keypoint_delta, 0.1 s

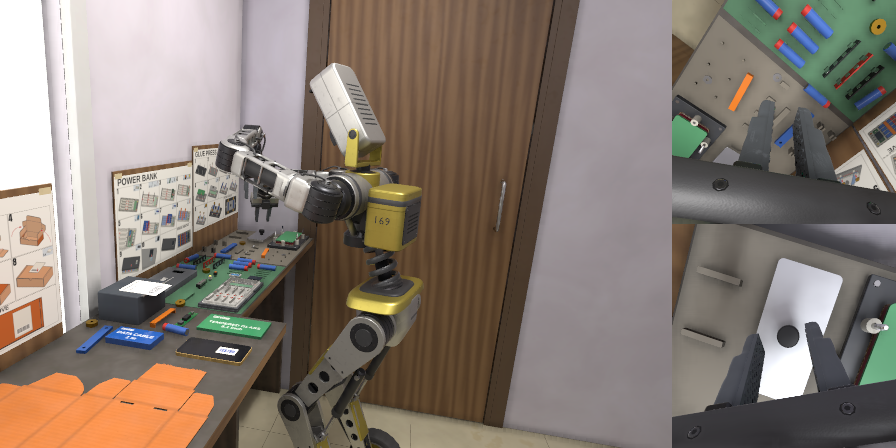R -288 423 1835, -13 92 37, 94 0 34, 36. L -278 267 1502, 0 100 0, -95 0 -30, 18. Base. Camera 515, 2 23 97, 100 -7 0

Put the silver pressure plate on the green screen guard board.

R500503500500500500500500500 B500500500
